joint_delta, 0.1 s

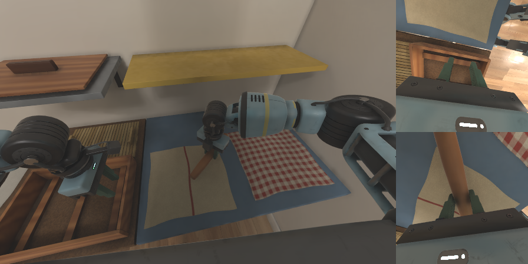R joints 108 25 -100 94 -96 78 -68, 499 -95 65, 1 -1 -100, -66 -75 0, 33. L joints 116 63 -97 135 -90 78 -14, 360 223 154, 1 -14 -99, -100 -8 0, 38. Torso joints 439. Base. Head -6 47. Camera 175 -8 550, 68 -7 -73, -10 -100 0

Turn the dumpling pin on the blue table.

R494479506507494503623468 B500500500
